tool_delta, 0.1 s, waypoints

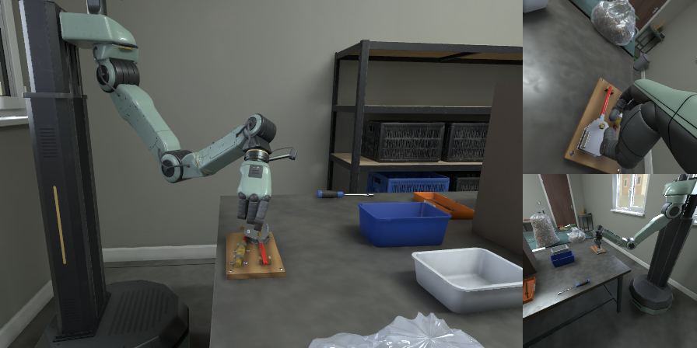R -7 306 760, -8 100 6, -5 6 -100, 5, tips 21 39 129, 24 74 130, 8 53 83, -13 49 75. Base. Camera 361, 0 22 98, 100 -1 0

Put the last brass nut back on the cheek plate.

R494486496498500469501t500500500i500500499m500500506r500500503
